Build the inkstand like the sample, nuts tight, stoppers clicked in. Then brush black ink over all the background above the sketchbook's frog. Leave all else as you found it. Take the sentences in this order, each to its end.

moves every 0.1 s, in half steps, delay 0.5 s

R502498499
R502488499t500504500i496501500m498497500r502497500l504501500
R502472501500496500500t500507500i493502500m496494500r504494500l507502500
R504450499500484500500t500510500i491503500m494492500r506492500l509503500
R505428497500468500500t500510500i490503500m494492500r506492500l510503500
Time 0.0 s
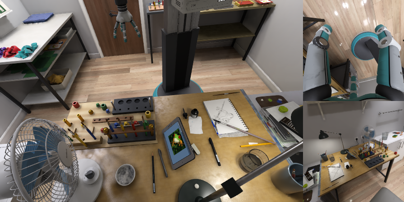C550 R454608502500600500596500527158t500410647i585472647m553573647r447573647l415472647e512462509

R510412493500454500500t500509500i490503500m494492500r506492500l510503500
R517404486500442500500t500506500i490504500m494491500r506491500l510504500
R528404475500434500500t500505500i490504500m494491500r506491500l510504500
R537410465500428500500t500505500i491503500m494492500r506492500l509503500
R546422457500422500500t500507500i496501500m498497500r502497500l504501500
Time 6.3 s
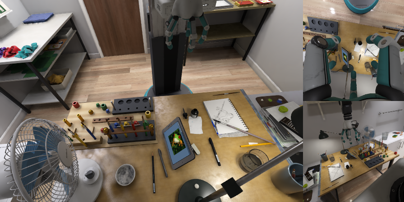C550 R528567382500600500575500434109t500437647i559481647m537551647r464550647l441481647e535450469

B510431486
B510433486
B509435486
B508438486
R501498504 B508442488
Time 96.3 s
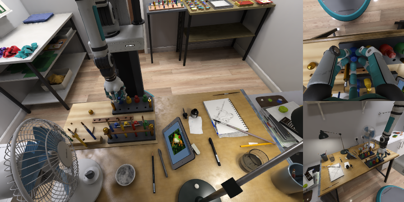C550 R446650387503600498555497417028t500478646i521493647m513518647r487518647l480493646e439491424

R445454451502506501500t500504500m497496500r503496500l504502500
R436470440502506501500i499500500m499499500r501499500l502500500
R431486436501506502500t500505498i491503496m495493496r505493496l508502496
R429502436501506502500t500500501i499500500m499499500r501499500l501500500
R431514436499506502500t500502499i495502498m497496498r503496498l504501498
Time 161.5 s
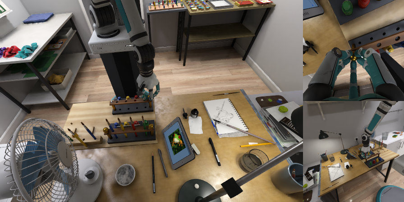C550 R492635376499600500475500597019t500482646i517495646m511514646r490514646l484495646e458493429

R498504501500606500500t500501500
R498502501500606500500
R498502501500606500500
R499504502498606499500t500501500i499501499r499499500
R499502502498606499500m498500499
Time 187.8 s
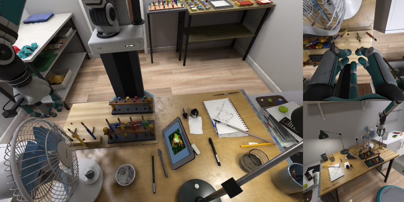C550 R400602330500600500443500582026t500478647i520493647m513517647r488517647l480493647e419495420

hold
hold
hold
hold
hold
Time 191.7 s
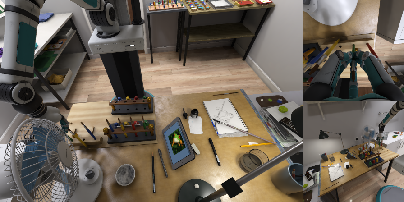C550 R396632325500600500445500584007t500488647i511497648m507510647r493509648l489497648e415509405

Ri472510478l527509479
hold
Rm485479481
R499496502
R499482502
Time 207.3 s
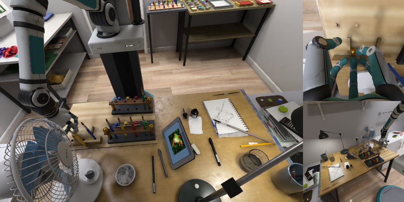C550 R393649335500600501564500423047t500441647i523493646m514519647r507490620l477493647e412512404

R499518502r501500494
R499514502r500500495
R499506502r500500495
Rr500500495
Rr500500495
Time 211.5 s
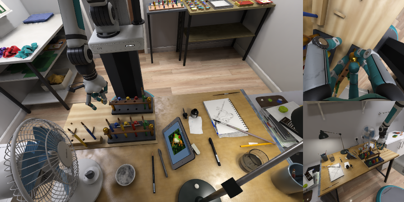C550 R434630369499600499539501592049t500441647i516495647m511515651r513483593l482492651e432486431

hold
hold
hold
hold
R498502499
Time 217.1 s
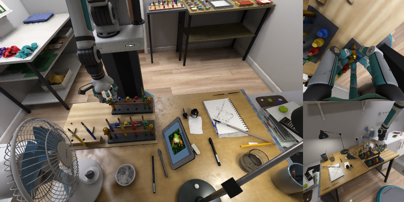C550 R439633373500600500517500599028t500479646i522493646m513518647r487518646l479493647e434487431

R498500499500604500500i497501499l506502497
R498500499500604500500r503495498
R498500501498604499500t500503499
R498500501498604499500i496501498m494496497
R498500499500604500500
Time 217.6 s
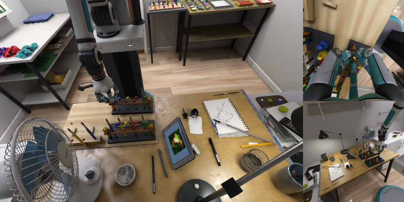C550 R439635373500600500563500578019t500484645i516495644m511514645r490515645l484495646e434488429

R498500499500604500500l505502497
R498500499500604500500
R498500499500604500500
R498500499498604499500
R498500499498604499500
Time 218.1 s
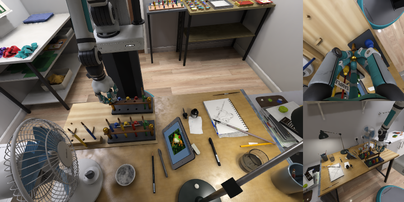C550 R439635373500600499599500490019t500484646i516495645m512513645r490515646l484495646e434487430

R498500499500604500500
R498500499500604500500
R498500499498602499500m494497498
R498500499498602499500
R498500499500604500500
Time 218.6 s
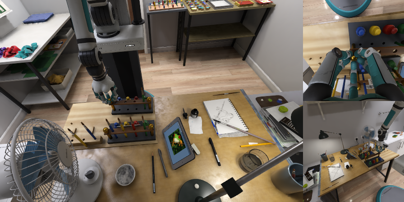C550 R439635373500600500546500411018t500483646i516494645m512513645r490514646l484495645e434488429

R498500499500604500500
R498500499498604499500
R498500499498604499500
R498502499500604500500t500504498i498502499r503496497
R498502499500604500500
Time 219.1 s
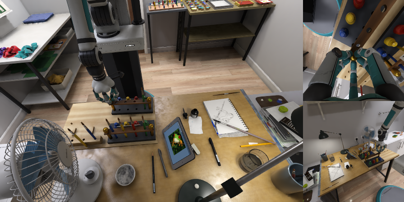C550 R440635373500600500451500413018t500483646i516494645m511513646r490514646l484495646e435488429

R498500501498604499500
R498500501498604499500
R498502499500604500500
R498502499500604500500
R498500501498602499500
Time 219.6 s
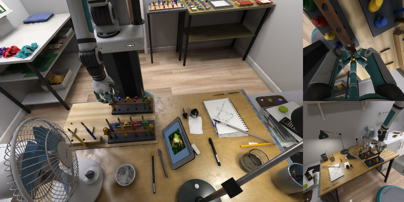C550 R440635373500600500400500494018t500483646i515495645m511513646r490514646l484494646e435488429

R498500501498576499500
R498502499500534500500
hold
hold
R498490501m495495496r504495497l505502498
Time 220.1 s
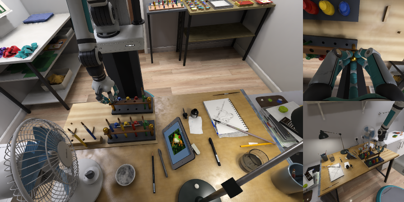C550 R440635373500600500441500581018t500484646i516495645m510514646r489515646l484495646e435488429

R498482501500492500500
R499486502500454500500t500502499i497500499m497495497
R499494502500416500500t500501499i497500499l504501498
R499498502500400500500t500502499i496501498m499498499r502497499l504501498
R498498501500414500500t500496503i504499503m503505504r497504504l495498503
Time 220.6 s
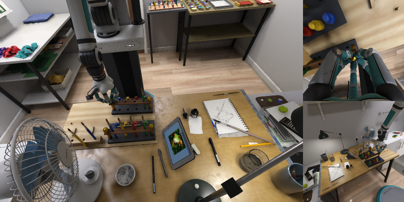C550 R440635373500600500472500596018t500484646i516495645m511514646r489515645l484495645e435488429

R498498501500454500500t500498501i502500501m502503502r498503502l498499501
Rt500496502i504499503m503505503r497504503l495498503
hold
R498498501500500500500r499501501
R499498502500482500500
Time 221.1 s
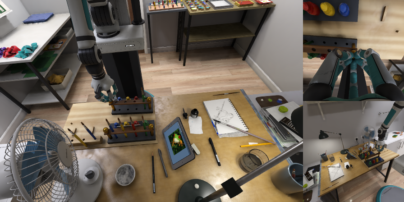C550 R440633373499600500427500569008t500487644i512496643m507509643r493510643l489497643e434487431

R499498504500454500500
R499498504501438498500
R498498501501434498500
R498500501500424500500
R499500502500408500500
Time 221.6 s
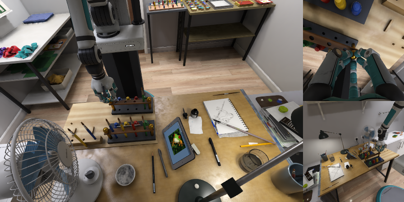C550 R439633373499600500415499552018t500483646i516495646m510514646r490514647l484495647e434487431

R499498502500398500500
R497498503500396500500
R497498503500398500500
R498498501501398498500
R499500502501396498500
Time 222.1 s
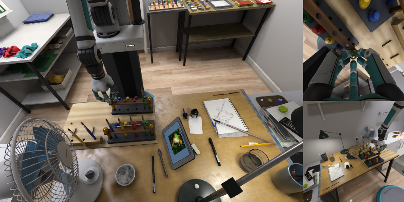C550 R440633373500600500400500497019t500483646i516495647m510514646r490514647l484494647e434487431

R499500502500396500500
R498498501500396500500
R498498501500396500500
R497500503500398500500
R497500503500398500500
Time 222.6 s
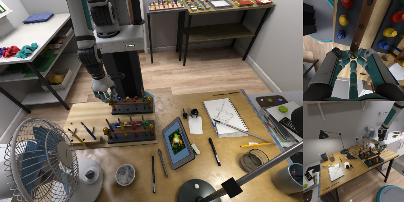C550 R440633373500600500447500415019t500483646i516495647m510514646r490514647l484494647e434487431

R498498501500396500500
R499498502500396500500
R499498502500396500500
R498498501500396500500
R498498501500398500500
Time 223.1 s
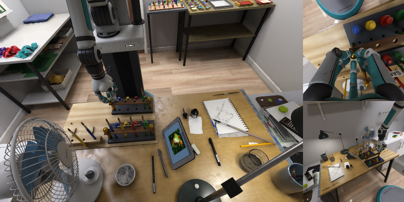C550 R439633373500600500543500410019t500483646i516495647m510514646r490514647l484494647e434487431

R498500501500398500500
R499500502500396500500
R499498502500396500500
R499498502501396498500
R498498501501396498500
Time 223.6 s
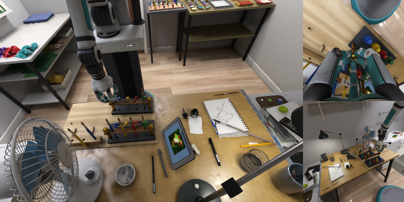C550 R439633373500600500599500487019t500483646i516495647m510514646r490514647l484494647e434487431

R498500501498398499500
R499502502498422499500
R499508502500462500500
R498510501500514500500
R498506501500566500500
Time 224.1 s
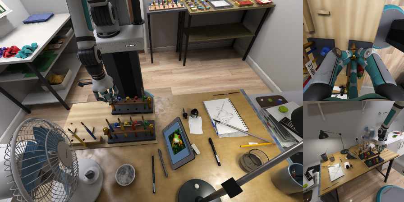C550 R440633373500600500565500576019t500483646i516495647m510514646r490514647l484494647e434487431

R498504501500596500500
R498504501500604500500
R498502501500606500500m499500501
R498502501500606500500
R498504501500606500500
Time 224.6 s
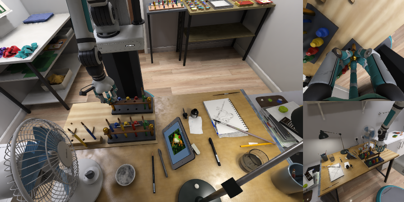C550 R440635373500600500521500598019t500483646i516495647m511514646r490514646l483494647e434488429

R498504501500606500500
R498502501500606500500i500501500
R498502501500606500500
R498504501499606502500m498501500
R498504501499606502500
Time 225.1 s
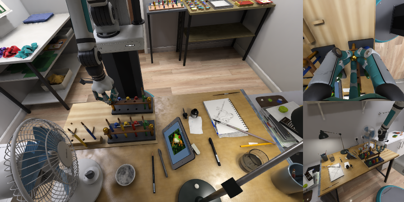C550 R439635373500600500592500540019t500483646i517494647m511514647r490515646l483494647e434488429

R499502502500606500500r499499501
R498502501498606499500m498501500
R498504501500606500500i500502500m498501500
R498502501500606500500
R498502501500606500500l500501499
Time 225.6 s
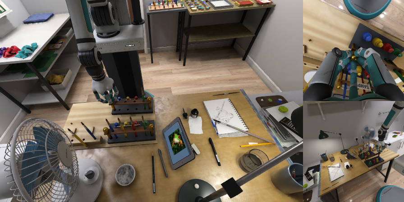C550 R439635373500600500583500445019t500483646i517494647m511514647r490514646l483494647e434488429

R499502502500606500500i499502499r501500499
R498502501500606500500
R498502501500606500500l501501500
R498502501500606500500
R498502501500606500500t500501500m499499499
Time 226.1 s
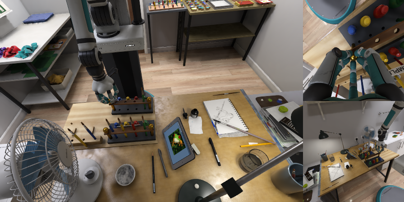C550 R439635373500600500499500400020t500482647i517494647m510515647r489514647l483494647e434488429

R498502501498606499500
R498502501498606499500r501499499
R498502501500606500500r502499499
R498502499500606500500l502501499
R498502499500606500500
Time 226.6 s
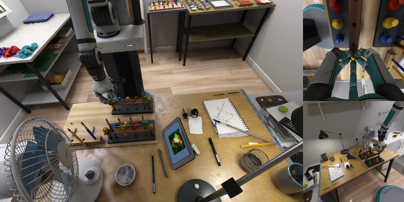C550 R440635373500600500416500446020t500482647i517495647m510515647r489514647l483494647e434488429

R498502501500606500500i499501500
R498502501500606500500
R498502501500596500500l502500500
R498502501500558500500m499498500
Rl503499500
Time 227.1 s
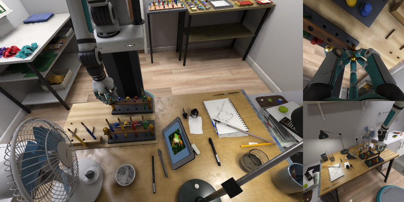C550 R440635373500600500409500542020t500482647i517495646m510515647r489515647l483495647e434488429

Rm499498499r502498499l503499499
Rm499498499r502497499
R498500501
R498490501i498500499
R498484501500492500500m499498499
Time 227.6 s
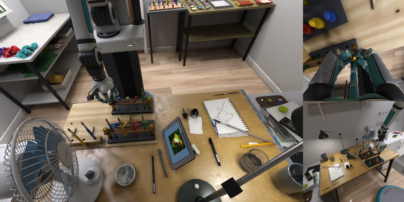C550 R440635373500600500470500595020t500483647i517495647m510515647r490515647l483495647e434488429

R498486501500454500500i499500500
R499494502498416499500i501500500m501500500r499500500l499500500
R499498502498400499500r499501501
R499500502500396500500
R498498501500396500500m500501500
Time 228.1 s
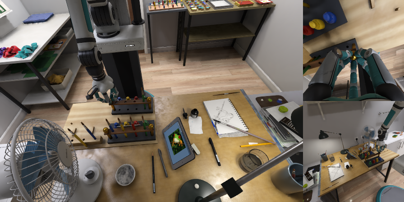C550 R440634373500600500470500595018t500483647i516495646m510514647r490514646l484494647e434487430

R498498501500396500500l499500500
R499498502500396500500
R499500502500396500500
R497500503500398500500
R497498503500398500500
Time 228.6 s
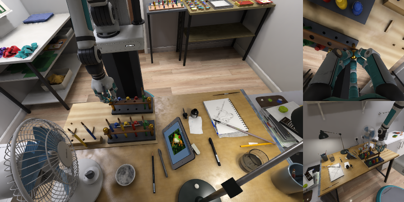C550 R440633373500600500409500542018t500483647i517495646m510513646r490514647l484494646e434487431

R498498501500396500500
R499500502500396500500
R499500502500396500500
R497498503500396500500
R497498503500398500500
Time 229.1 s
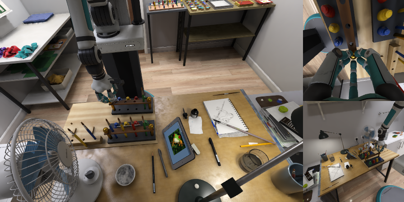C550 R440633373500600500415500447018t500483647i517495646m510514646r490514647l483494646e434487431

R498498501500398500500
R498500501500396500500
R498500501500396500500
R499498502500398500500
R499498502500398500500
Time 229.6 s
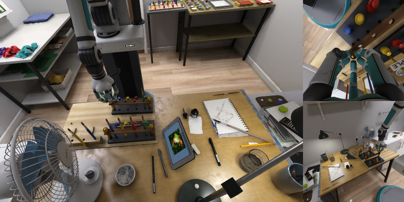C550 R439633373500600500499500400018t500483647i517495646m510514646r490514647l483494646e434487431

R498498501500396500500
R498500501500396500500
R498500501500396500500
R498498501500396500500
R499498502500396500500
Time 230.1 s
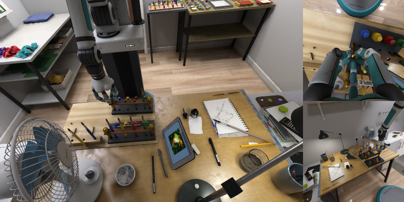C550 R440633373500600500583500444018t500483647i517495646m510514646r490514647l483494646e434487431

R499498502500398500500
R499498502500398500500
R498500501498396499500
R498500501498398499500
R499504504500428500500
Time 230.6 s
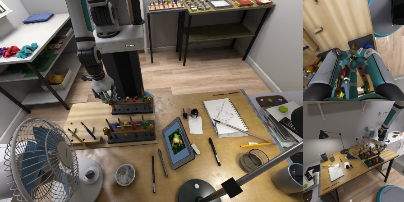C550 R439634373500600500592500539018t500483647i517495646m510514646r490514647l483494646e434487430

R499510504
R498510501500526500500r500501499
R498504501500574500500
R498504501500598500500t500499500
R498504501500606500500i500500501m500500501
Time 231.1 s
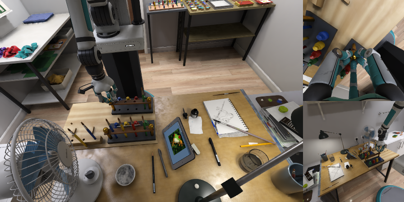C550 R439634373500600500521500598018t500483647i517495646m510514646r490514647l483494646e434487430

R498502501500606500500r499500501
R498502501500606500500
R498502501498606499500r499499501
R498502501498606499500m498501500l501500501
R498502501500606500500
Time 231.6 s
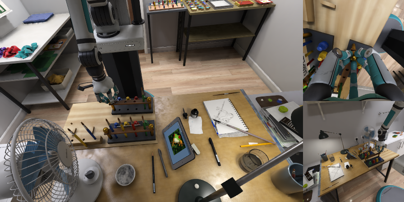C550 R439635373500600500565500576019t500483647i517495646m511514646r490515646l483495646e434488429

R498502501500606500500r500498500
R498502501500606500500m498501500
R498502501500606500500i499500499
R498502501500606500500m497500499r500498499l500500499
R498502501500606500500
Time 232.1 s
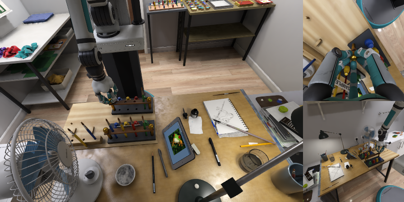C550 R439635373500600500599500487020t500482647i517494647m511514647r489515647l483495647e434488429

R498502501500606500500t500501500i499501499
R499502502500606500500
R499502502500606500500
R498502501500606500500
R498502501500606500500i499502500
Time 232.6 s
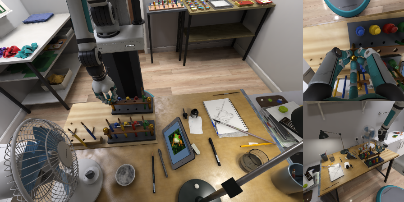C550 R439635373500600500543500410020t500482647i517494647m511515647r490514647l484494647e434488429

R498502501498606499500l501501500
R498502501498606499500
R498502501500606500500
R498502501500606500500
R498502501500606500500t500502499i499502499m499499500
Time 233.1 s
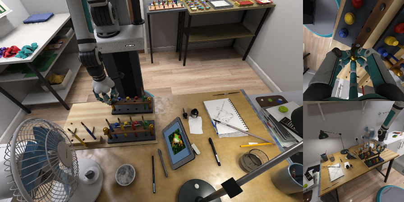C550 R440635373500600500448500415020t500482647i517494646m510515647r489514647l483494647e435488429

R498502501500606500500
R498502501500606500500r501499499l501502499
R498502501498606499500
R498502501498606499500
R498502501500606500500m499498499l502501499
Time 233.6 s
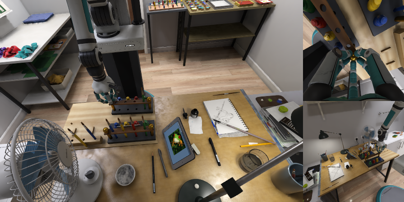C550 R440635373500600500400500497020t500482647i517494647m510515647r489514647l483494647e435488429

R498502501500590500500i499502500
R498502501500548500500
R498502501500516500500r502498499
hold
hold
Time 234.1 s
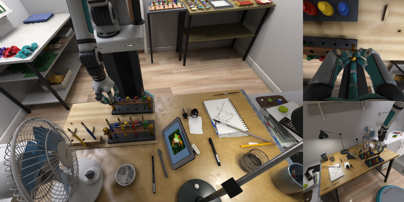C550 R440635373500600500443500582020t500483647i517495646m510515647r489515647l483495647e434488429

R498492501
R498482501500494500500l503500499
R499486502500456500500i500500499m500498499
R499494502500416500500t500499500i500499500m501500500r500499500l500499500
R499498502500400500500r499501501
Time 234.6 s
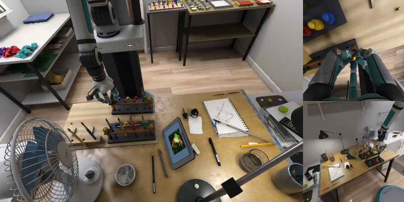C550 R440636373500600500471500596020t500483647i516495647m510515647r489515647l483495647e434488429

R498498501500398500500l498500501
R498498501501398498500i500499500
R499498502501396498500
R499500504498396499500
R499500504498396499500
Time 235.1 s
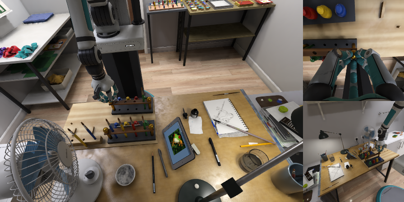C550 R440633373500600500434499575017t500483646i516496646m510513646r491513646l485495646e434487431

R498498501500396500500
R498498501500398500500
R498500501500398500500
R499500504500396500500
R499498504500396500500
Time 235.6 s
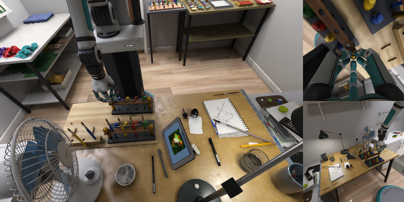C550 R440633373500600500401500486018t500483646i516495646m510514646r490514647l483495647e434487431

R498498501500396500500
R498498501500396500500
R498500501500398500500
R498500501500398500500
R498498501500396500500
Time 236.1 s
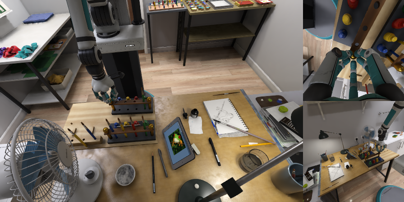C550 R440634373500600500458500409018t500483646i516495646m510514646r490514647l483495647e434487431

R499498502500396500500
R499498502500396500500
R498500501500396500500
R498500501500398500500
R498498501500398500500
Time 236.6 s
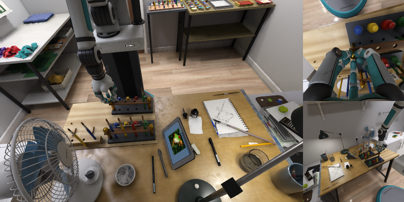C550 R439634373500600500553500415018t500483646i516495646m510514646r490514647l483495647e434487430

R498498501500396500500
R499498502498396499500
R499500502498396499500
R497500503500396500500
R498498501500398500500
